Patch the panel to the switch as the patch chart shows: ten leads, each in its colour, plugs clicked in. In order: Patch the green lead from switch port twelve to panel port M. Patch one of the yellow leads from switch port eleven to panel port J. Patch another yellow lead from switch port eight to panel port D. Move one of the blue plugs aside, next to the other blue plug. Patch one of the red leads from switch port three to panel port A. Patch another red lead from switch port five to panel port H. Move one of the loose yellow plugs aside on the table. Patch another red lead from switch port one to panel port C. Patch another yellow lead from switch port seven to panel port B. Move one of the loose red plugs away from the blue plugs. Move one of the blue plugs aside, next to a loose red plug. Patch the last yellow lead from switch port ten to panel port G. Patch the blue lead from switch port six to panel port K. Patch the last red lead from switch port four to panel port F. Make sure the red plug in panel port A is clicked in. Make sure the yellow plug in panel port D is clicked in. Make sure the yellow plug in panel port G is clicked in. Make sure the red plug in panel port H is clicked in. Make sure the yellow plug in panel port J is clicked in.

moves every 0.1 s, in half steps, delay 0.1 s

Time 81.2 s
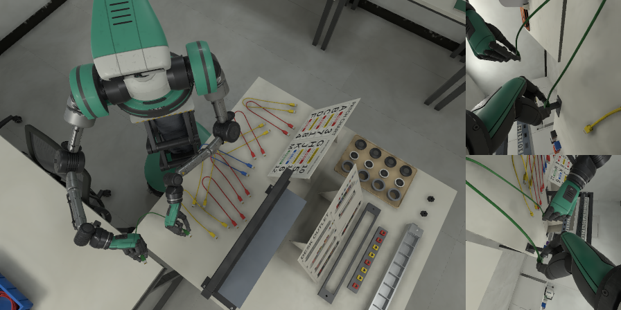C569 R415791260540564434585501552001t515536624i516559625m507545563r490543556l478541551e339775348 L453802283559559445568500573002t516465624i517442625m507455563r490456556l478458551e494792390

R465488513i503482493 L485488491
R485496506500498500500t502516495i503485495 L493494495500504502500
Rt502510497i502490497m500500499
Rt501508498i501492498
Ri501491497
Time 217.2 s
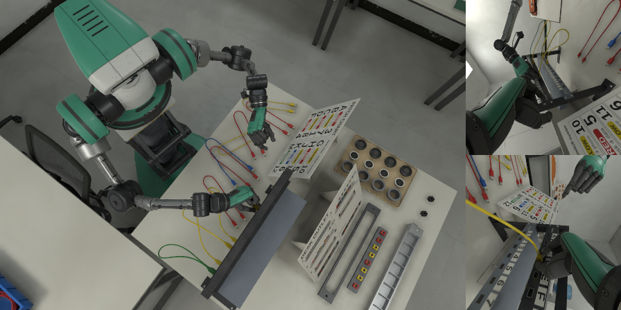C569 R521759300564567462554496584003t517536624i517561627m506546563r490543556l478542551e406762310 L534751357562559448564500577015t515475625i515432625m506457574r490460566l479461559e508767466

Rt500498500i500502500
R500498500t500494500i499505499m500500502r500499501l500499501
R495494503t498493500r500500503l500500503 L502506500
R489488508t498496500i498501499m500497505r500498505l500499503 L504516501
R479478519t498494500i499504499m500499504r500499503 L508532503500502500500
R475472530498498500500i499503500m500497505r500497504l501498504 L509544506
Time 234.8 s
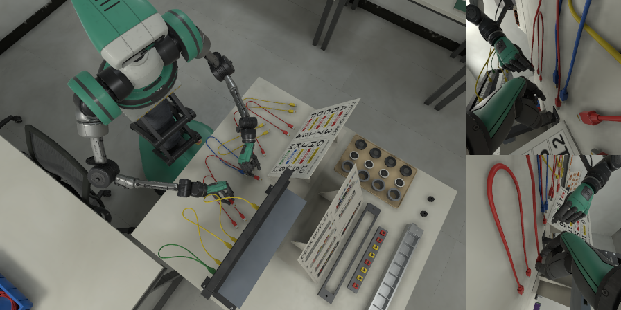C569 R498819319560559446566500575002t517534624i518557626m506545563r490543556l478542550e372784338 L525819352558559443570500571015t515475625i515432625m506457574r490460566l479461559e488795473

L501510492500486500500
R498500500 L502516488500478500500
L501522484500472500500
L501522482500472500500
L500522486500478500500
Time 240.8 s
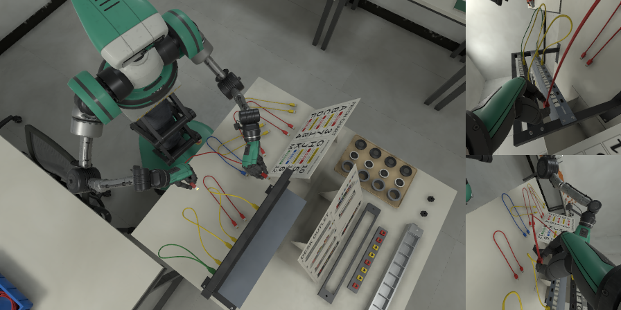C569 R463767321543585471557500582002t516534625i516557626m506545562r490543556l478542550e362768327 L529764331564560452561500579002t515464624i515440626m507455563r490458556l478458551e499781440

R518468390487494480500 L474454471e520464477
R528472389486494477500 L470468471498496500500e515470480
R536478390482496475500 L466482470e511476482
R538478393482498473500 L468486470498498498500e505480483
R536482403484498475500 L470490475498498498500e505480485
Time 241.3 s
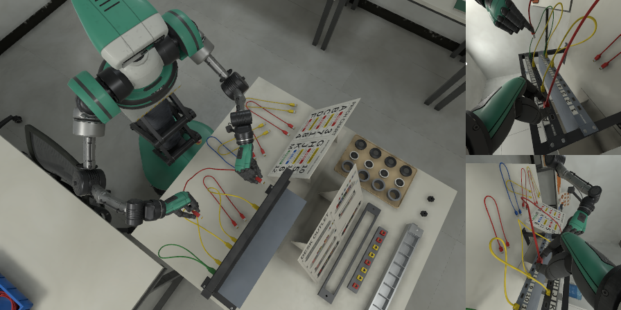C569 R470759292559572464552499585002t516534625i516557626m506545562r490543556l478542550e369765324 L522756324565559453559500581001t515464624i515440626m507455563r490458556l478458551e503773434

R532484414485498479500 L471490479e508478489
R524490439488498484500 L480494485500498500500e508484491
R516492462492500489500 L487496490e501492492
R509496483
L496496499
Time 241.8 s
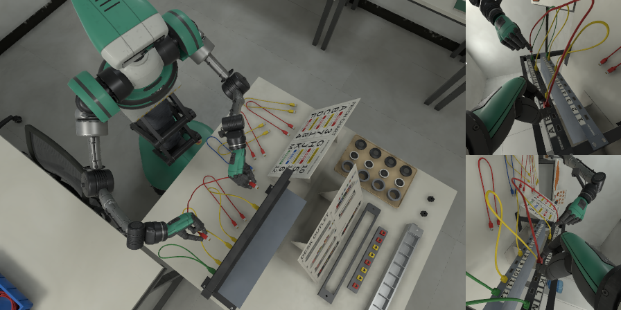C569 R476756276570559459551499586002t516534625i516557626m506545562r490543556l478542550e378762323 L517754320566559454557500582001t515464624i515440626m507455563r490458556l478458551e504769430

hold
hold
hold
hold
L502510500t502491498r500499499
L502524500
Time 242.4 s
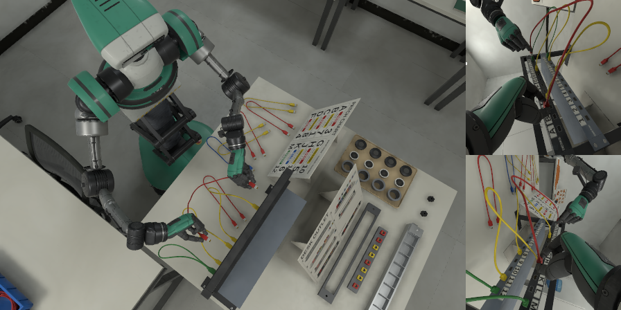C569 R476756275570559459551500586002t516534625i516557626m506545562r490543556l478542550e378762323 L516754319566559453558500582001t515464624i515440626m507455563r490458556l478458551e504769430

L504548499500500502500
L507566497
L509578495498502502500
L509580493498502502500
L509582495497502504500
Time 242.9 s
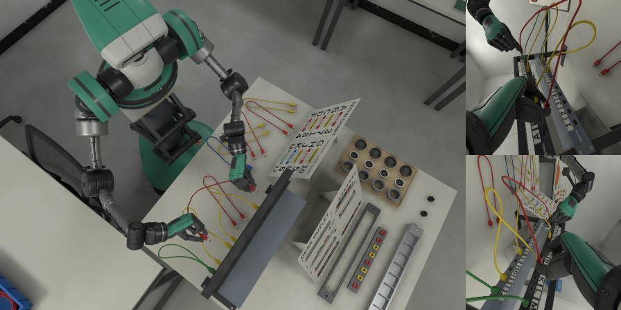C569 R476756275570559459551500586002t516534625i516557626m506545562r490543556l478542550e378762323 L518766319565559453558501581002t516464625i515440626m507455563r490457556l478458551e502774434

L507578493
L502566488
L497546479498500502500
R498500500 L496520473
L499498469e502482476
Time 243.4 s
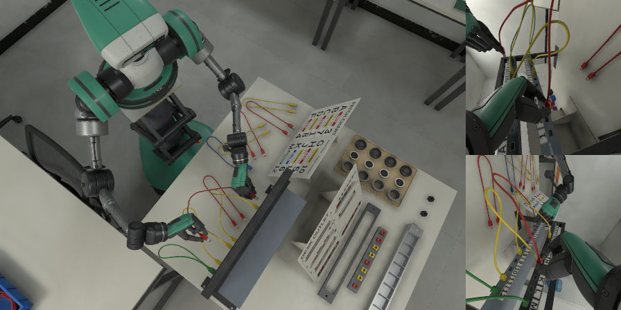C569 R476756275570559459551500586002t516534625i516557626m506545562r490543556l478542550e378762323 L519784316564560451559504581002t516464625i515440626m507455563r490457556l478458551e499779437

L500484476500502500500t501489496i502511496e511474480
L504488487t501490497i502510497e516476490
hold
L502496498t500490497
L500498500
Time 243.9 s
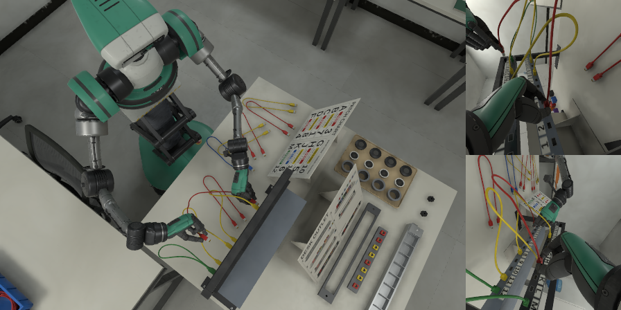C569 R476756275570559459551500586002t516534625i516557626m506545562r490543556l478542550e378762323 L519783311563560451559504581002t516464625i516440626m507455563r490457556l478458551e501775433

hold
hold
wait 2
L502498498500500498500
L507498497503500496500
L509498493505498497500
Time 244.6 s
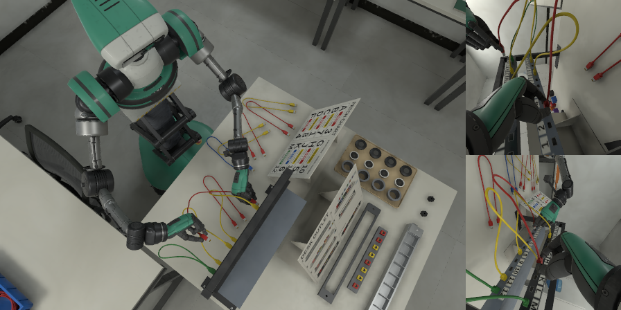C569 R476756275570559459551500586002t516534625i516557626m506545562r490543556l478542550e378762323 L519783311563560451559504581002t515464625i516440626m507455563r490457556l478458551e501775433

L513498494505498497500
L513498492
L511498494
L507498493
L507498497i501512496
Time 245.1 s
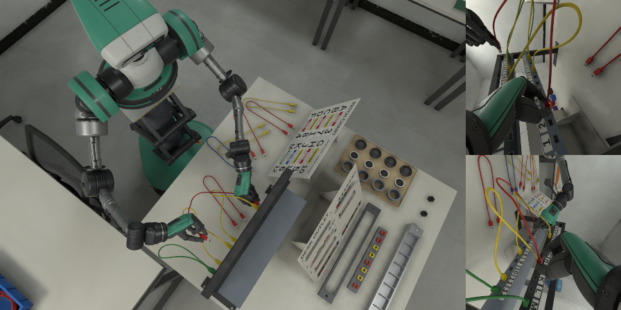C569 R476756275570559459551500586002t516534625i516557626m506545562r490543556l478542550e378762323 L522782309565560453558500581002t515464625i516440626m507455563r490457556l478458551e501773431

Lt501488496i502514495
Lt501486495i502516495
L504502499t501484494i503517494
Lt501482494i503519493
Lt501481493i503521492
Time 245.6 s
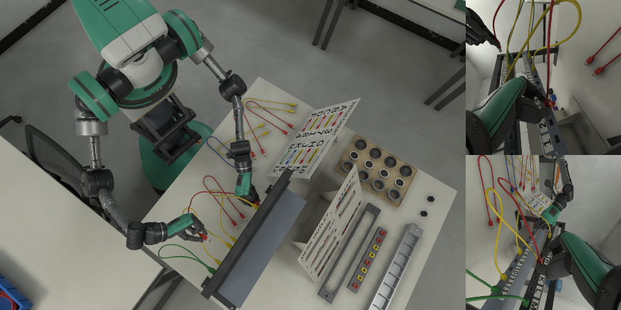C569 R476756275570559459551500586002t516534625i516557626m506545562r490543556l478542550e378762323 L523782309565560453558500581001t516464624i516440626m507455563r490457556l478458551e501772431

L504500499
hold
hold
L511502498
L517504497t503472487i506529486
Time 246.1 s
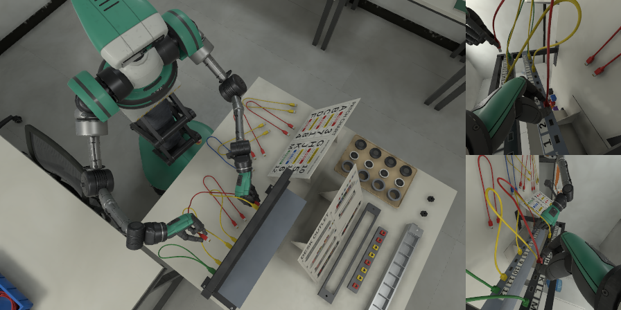C569 R476756275570559459551500586002t516534625i516557626m506545562r490543556l478542550e378762323 L523782309565560453559500581001t516464624i515441626m507455563r490457556l478458551e501772430

L521504495t504465483i508535481
L521502495t504465482i508536480
L523502494
L527504494
L532506493
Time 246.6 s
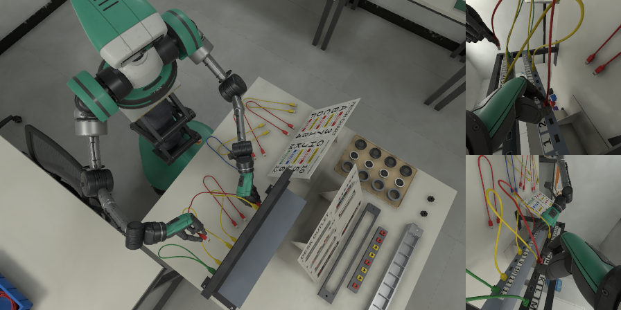C569 R475756276570559459551500586002t516534625i516557626m506545562r490543556l478542550e378762323 L524782308564560453559500581000t517462624i516441626m507455563r490457556l478458551e501771430

L532506493
hold
L529506495500498498500
hold
hold
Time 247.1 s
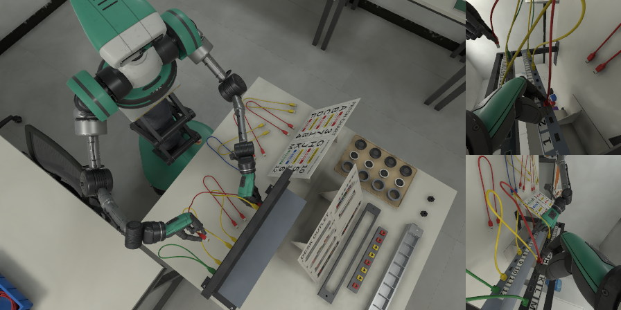C569 R475755276570558459551500586002t516534625i516557626m506545562r490543556l478542550e378762323 L525782307564560452560500580000t517462624i516441626m507455563r490457556l478458551e502770429

hold
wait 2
L519504497
L511502498t501474488i505529487
L504500499t500491497i501510497
L502500500t500501500i500499500
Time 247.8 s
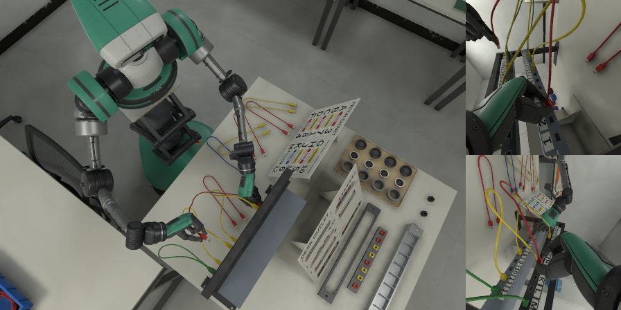C569 R476756276570559459551500586002t516534625i516557626m506545562r490543556l478542550e378762323 L525782307565560453559500581000t518463624i516440626m507455563r490457556l478458551e502771429

L502500500t500501500
Lt500501500i500499500
Lt500502500i499499500
L500498500t499506500i499495499m500500502r500501501l500501501
L498494502t498507500m500501505r500503503
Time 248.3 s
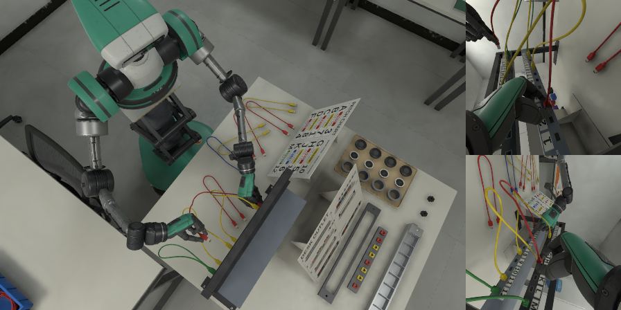C569 R476756275570559459551500586002t516534625i516557626m506545562r490543556l478542550e378762323 L525782307565560453559500581004t518465624i515437626m507455563r490457556l478458551e502771429

L493488507t498505500m500501504r500502506l501502505
L489480516i500501500m500501507l501501504
L485472528r500500503l501502504
R503498505 L486462538m500500505r500500502l500501505
R508498511 L489450545t499503500i500498500r500500502
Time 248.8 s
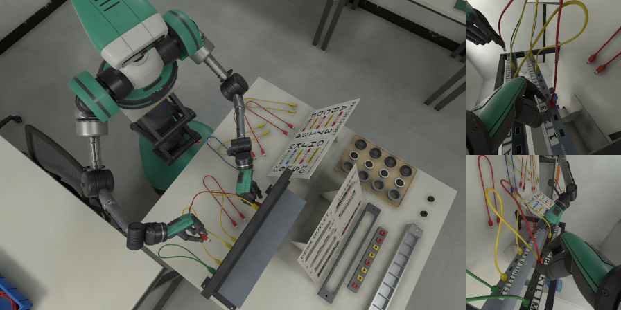C569 R476756275570559459551500586002t516534625i516557626m506545562r490543556l478542550e378762323 L523778311565559453559500581011t516471624i515435626m507457571r490460562l479461556e503771431

R522496528498500498500 L491428543i500497500m500500502r500500502
R535498544497500495500 L490408537r500500502
R554496564497502493500 L492404537r500500502
R566496580497502493500 L497412542504500503500t500501500r500500502
R574494589497502493500 L507434556505498507500
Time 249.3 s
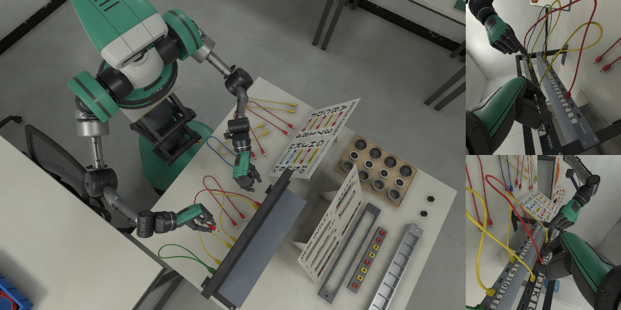C569 R485755285571556457552500586002t516534625i516557626m506545562r490543556l478542550e380765324 L521759321565560453559500581015t515474624i515432626m507457574r490460565l478461560e507768435

R576494592497502495500 L517450570505498507500
R578492592497504495500 L527464583505500507500
R578490590 L533468593505502507500
R576492590500504498500 L537476595505504507500
R574496589502504502500 L541484596505504505500
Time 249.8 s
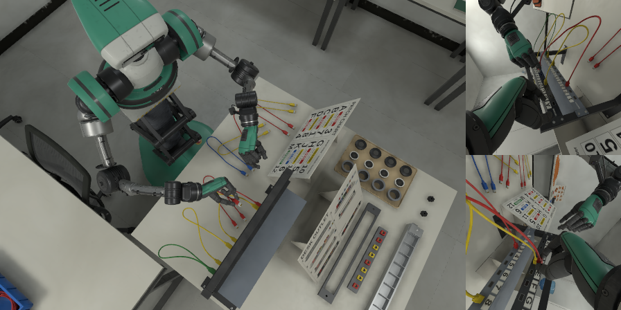C569 R505754307572553454554500584002t516534625i516557626m506545562r490543556l478542550e389768328 L526747340561565455559500581015t515475624i515432626m507457574r490460566l478461560e514765444

R573504585503504505500 L545492593502506500500
R570512577503502507500 L548498591500506498500
R566518555499500508500 L552508590499506496500
R559520534493496507500 L554516588497504493500e493516590
R547518512487492506500 L551522581495504493500e486520587
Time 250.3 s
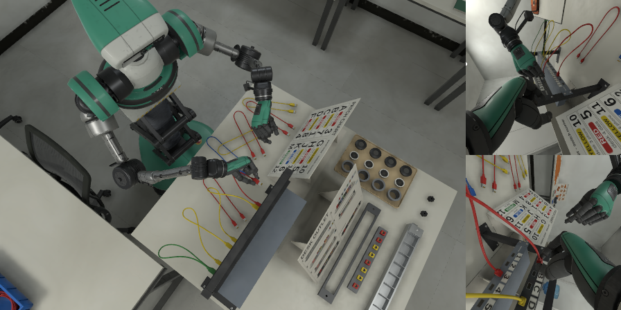C569 R522756325568557453556503583002t516534625i516557626m506545562r490543556l478542550e405767333 L538746363560564452563500578015t515475624i515432626m507457574r490460566l478461560e517766464

R535516498485490504500 L547522571493502493500
R520508491489492502500i503482493 L536518551495502493500
R511502496 L523512532497500495500
R502500498498498500500 L510506514
L503502505500500498500
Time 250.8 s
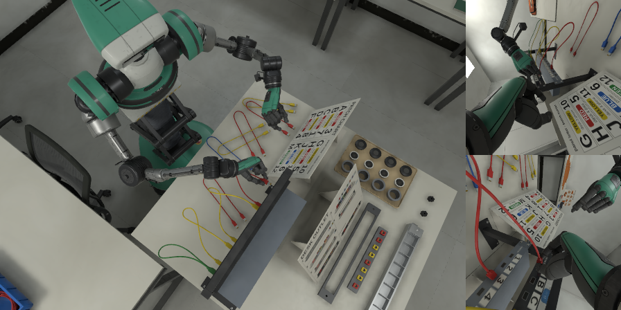C569 R529759325569555452551511586002t516534624i516557626m506545562r490543556l478542550e411763334 L547751376562559448564501577015t515475624i515432626m507457574r490460566l478461560e514769481

L500500500
hold
R500500500
hold
hold
R500500500502502500500
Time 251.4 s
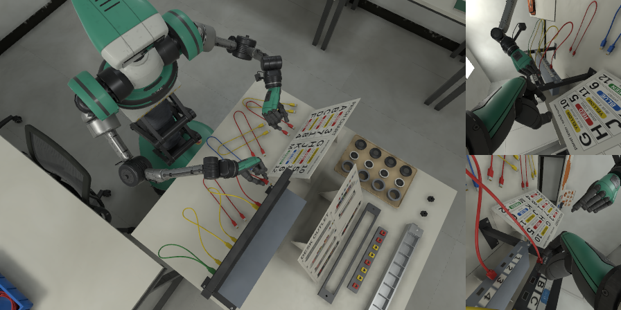C569 R529759325569554452550511586002t516534624i516557626m506545562r490543556l478542550e411763334 L548751377562559448564500577015t515475624i515432626m507457574r490460566l478461560e514769482

R502498498504502499500
R503498496508504499500
R505498495512506500500
R505500495514508500500
R507500495514508498500
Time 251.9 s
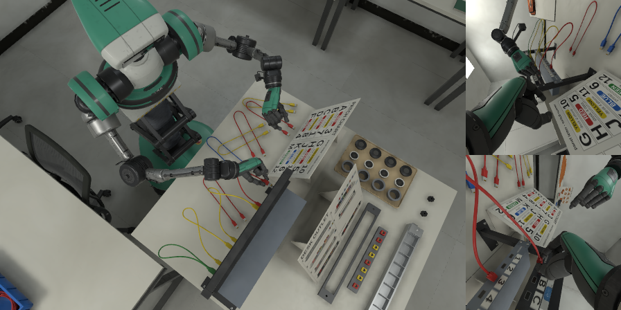C569 R530759324568557454553506584002t516534624i516557626m506545562r490543556l478542550e412763335 L548751376562559448564500577015t515475624i515432626m507457574r490460566l478461560e514769482

R507500495511506498500
R509498495506504499500e502490498
R509498495e501484492
R509498493e501482492
hold
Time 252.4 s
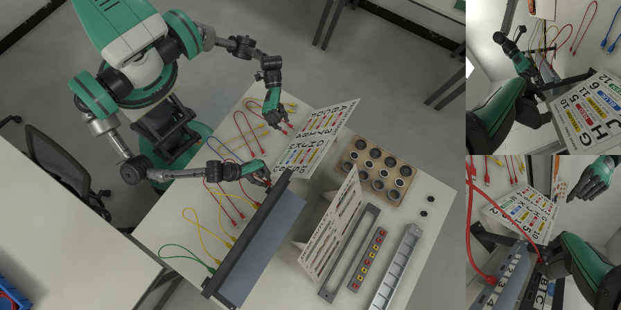C569 R532759323566560455557500582002t516534624i516557626m506545562r490543556l478542550e413762335 L548751377562558448564500577015t515475624i515432626m507457574r490460566l478461560e514769482

R505500495
R505500497
hold
Rt501520493
hold
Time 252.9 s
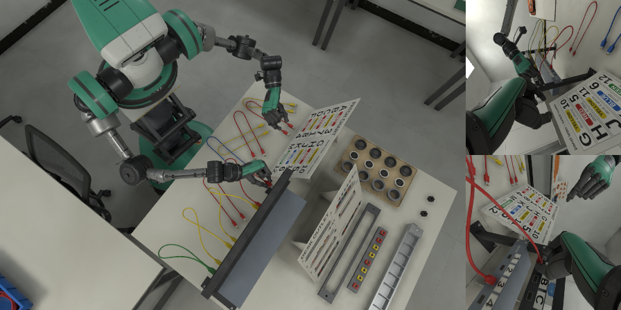C569 R532759322566560455557500582002t516534624i516557626m506545562r490543556l478542550e413761334 L547751377562558448564500577015t515475624i515432626m507457574r490460566l478461560e514769482

hold
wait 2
R505500493t502529487i505472487m500500501l500500501
R508500487t503536482i507466481
R513500484
R513502484i507465480
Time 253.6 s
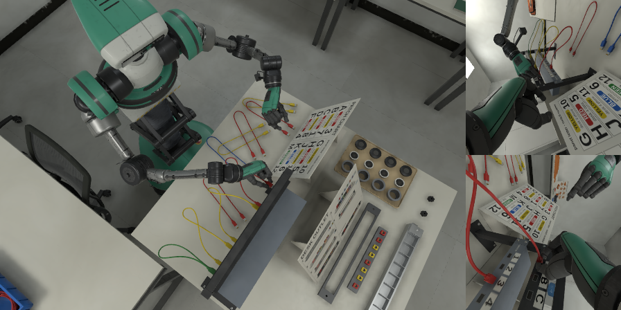C569 R533759321566560455556500583001t516535624i516557626m506545563r490543556l478542551e414760334 L547751377562558448564500577015t515475624i515432626m507457574r490460566l478461560e514769482

R513504482m500501499
R516506478
R518506475
R516504476
Ri507464479
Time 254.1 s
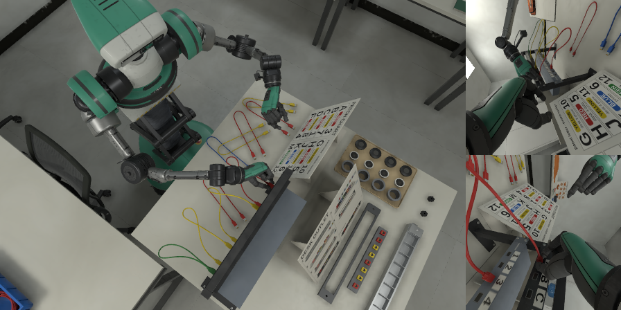C569 R534759320566560456556499583001t517536624i516558626m506546562r490543556l478542551e415759335 L547750377562558448564500577015t515475624i515432626m507457574r490460566l478461560e513769482

hold
hold
hold
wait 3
R509504485
R505502493t501526489i505471486
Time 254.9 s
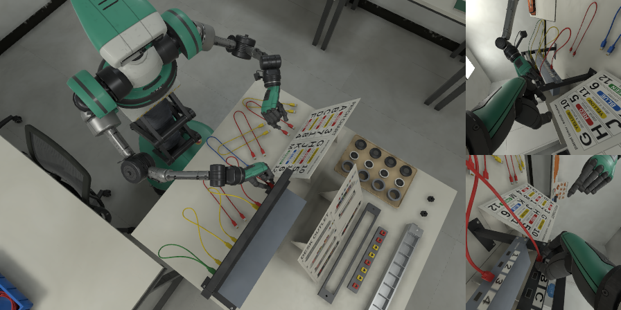C569 R534759320567560456556500583001t518536624i517558626m506546562r490543556l478542551e416758335 L547750377562558448564500577015t515475624i515432626m507457574r490460566l478461560e514769482

R503502496t500509497i501489497
R502500498t500499500i500501500
R502500498i500501500
Rt500499500i500502500
Rt500498500
